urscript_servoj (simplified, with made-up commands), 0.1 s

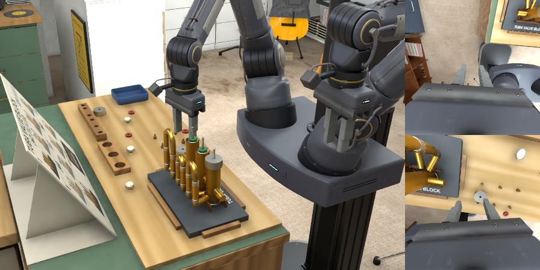R joints -42 30 -18 110 -11 51 19, 389 -60 958, 0 0 -100, 25 -97 0, 52. L joints -27 -20 -31 106 -30 91 -3, 267 377 1125, -1 0 -100, 0 -100 0, 29. Torso joints 513. Base. Camera 856 996 1583, -39 -79 -48, -90 44 1
right: servoj([-0.7369, 0.5241, -0.3219, 1.9126, -0.1953, 0.8890, 0.3268])
right: rq_move(135)
left: servoj([-0.4778, -0.3567, -0.5402, 1.8465, -0.5302, 1.5922, -0.0500])
left: rq_move(188)
set_torso([0.513])
set_base([0.000, 0.000, 0.0000])

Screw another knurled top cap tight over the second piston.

right: servoj([-0.6554, 0.5571, -0.3046, 1.9844, -0.2380, 0.7694, 0.1680])
left: servoj([-0.4776, -0.3569, -0.5408, 1.8476, -0.5308, 1.5911, -0.0499])
